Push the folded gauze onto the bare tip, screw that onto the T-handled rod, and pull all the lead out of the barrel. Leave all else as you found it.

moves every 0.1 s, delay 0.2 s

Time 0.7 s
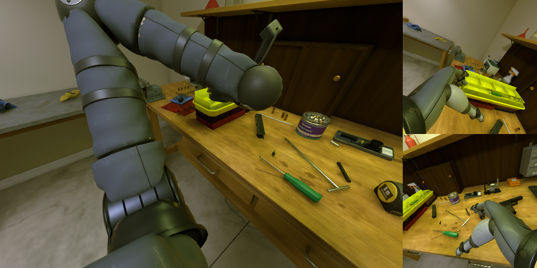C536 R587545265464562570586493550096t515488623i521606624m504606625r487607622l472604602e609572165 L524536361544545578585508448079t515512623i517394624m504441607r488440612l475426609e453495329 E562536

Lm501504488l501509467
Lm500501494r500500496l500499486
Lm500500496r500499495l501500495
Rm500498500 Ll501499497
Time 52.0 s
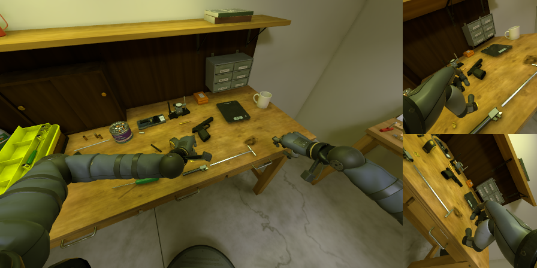C546 R581620341508592539439473574011t517528606i518566608m506543574r490540566l479539560e630588235 L491624343528590534504534406012t517472606i517434608m506456574r490460566l479461559e397586296 E503546

R436504498492481495500 L440501486509514515500e453465447
R436502498492481496500 L439500486504514517500e461461445
R437499498492481496500 L440500487499514518500e468458445
R443499498493482497500 L445499489496514517500
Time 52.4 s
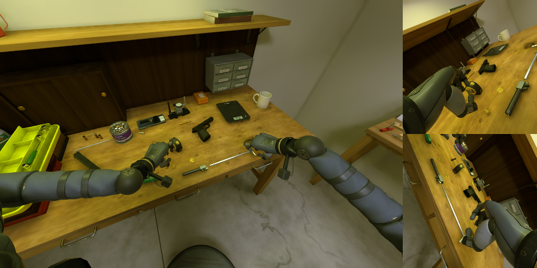C546 R550624340506596529416489554011t517528606i518566608m506543574r490540566l479539560e617600259 L462624336518587546472549417012t517472606i517434608m506456574r490460566l479461559e369569269 E503546

R451499498494485498500 L454500491493512513500
R458500498495487499500 L460500492491510511500
R463500499495488499500 L465499493491510509500
R469500499496490499500 L471498495492509506500
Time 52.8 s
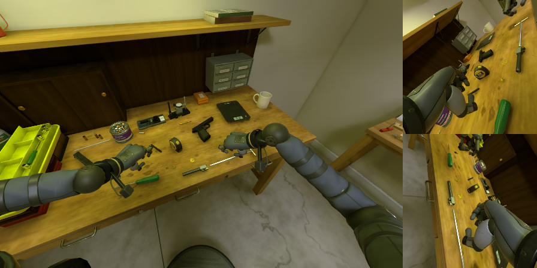C546 R527624339504598520405497532011t517528606i518566608m506543574r490540566l479539560e603603275 L439625331505593537447534422012t517472606i517434608m506456574r490460566l479461559e362556250 E503546

R473499499497492500500 L474499496492508504500
R475499499497492500500 L476500496492507504500
R475500499497492500500 L476500495491507504500
R472500499497491499500 L475501495490508503500
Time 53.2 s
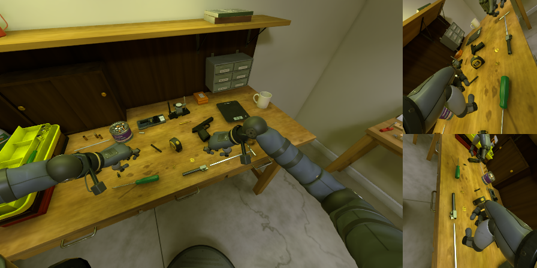C546 R514624338503599515402500518011t517528606i518566608m506543574r490540566l479539560e593603283 L426624329500597526435520426012t517472606i517434608m506456574r490460566l479461559e361553242 E503546

R464500499496489499500 L469505494489509502500
R457500499495487500500 L465509493488510501500
R453505498495486500500 L464517493489509500500
R451513498495485500500 L466527494491507499500
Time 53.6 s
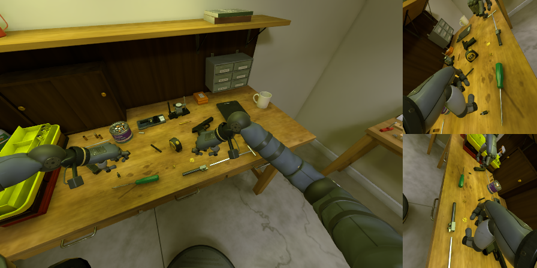C546 R500624338502600510400502503011t517528606i518566608m506543574r490540566l479539560e580601292 L413626326498599512427507432012t517472606i517434608m506456574r490460566l479461559e361552240 E503546

R455524498495486500500 L473531494494505499500
R463535499496488501500 L482526496
R474537499497491501500 L491517497
R484529498499495501500 L497507498
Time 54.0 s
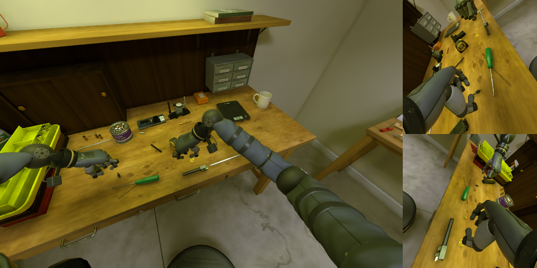C546 R481632337501600502402502482011t517528606i518566608m506543574r490540566l479539560e562601296 L401637323500600500421500439012t517472606i517434608m506456574r490460566l479461559e361553243 E503546

R492517499500498501500
hold
hold
hold
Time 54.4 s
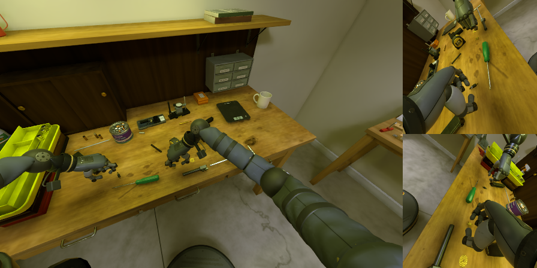C546 R474642336500600500403500475011t517528606i518566608m506543574r490540566l479539560e556602296 L399640323500600500421500439012t517472606i517434608m506456574r490460566l479461559e361553243 E503546

hold
hold
hold
R501500500
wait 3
R498502501500499500500 L501503504
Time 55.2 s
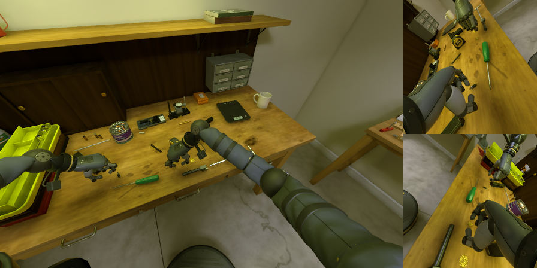C546 R474642336500600500403500475011t517528606i518566608m506543574r490540566l479539560e557602295 L399639323500600500421500439012t517472606i517434608m506456574r490460566l479461559e361553243 E503546

R494506503500497500500 L503507508
R489511506500496500500e486492506 L504513514499501500500
R486514508500495499500e482487508 L504518518
R486516509500495500500e481486508 L505520519
R489516507500496500500e483488506 L505519516
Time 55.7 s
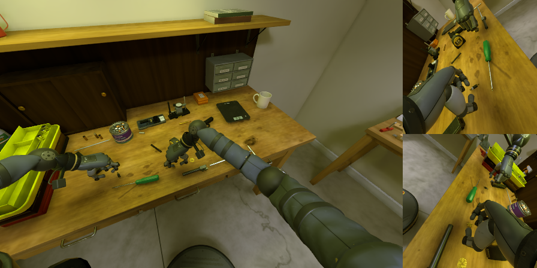C546 R471646338500600500404500471011t517528606i518566608m506543574r490540566l479539560e551599298 L400643327500600500420500440012t517472606i517434608m506456574r490460566l479461559e362557251 E503546

R494514504e489493503 L503516510
R497510501e494497501 L502513504
R500508500e499498501 L501509501
R500505500e500498502 L501506500
